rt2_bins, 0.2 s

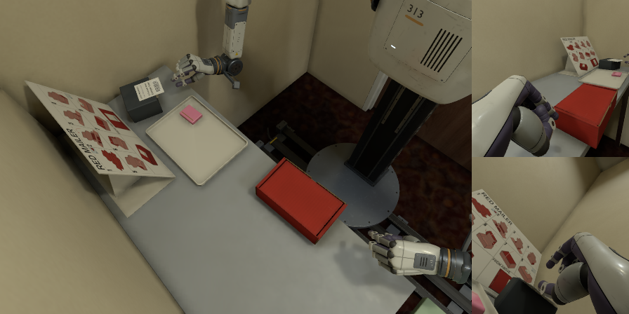R 462 -577 919, 93 -28 -24, 27 6 96, 12, tips 15 28 125, 15 66 125, 6 44 74, -10 40 66, -22 39 59. L 433 190 952, -2 -72 -69, -78 44 -44, 0, tips 21 -44 80, 17 -48 125, 6 -43 74, -10 -40 66, -23 -39 60. Base. Camera 760 143 1725, -27 -39 -88, -74 67 -8

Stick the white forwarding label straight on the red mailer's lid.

0 138 101 114 123 118 117 224 128 128 128 128 128 128 128 128 128 128 128 128 128 128 128 128 128 128 128 128 128 255 128 128 128 128 128 128 128 128 128 128 128 128 128 128 128 128 128 128
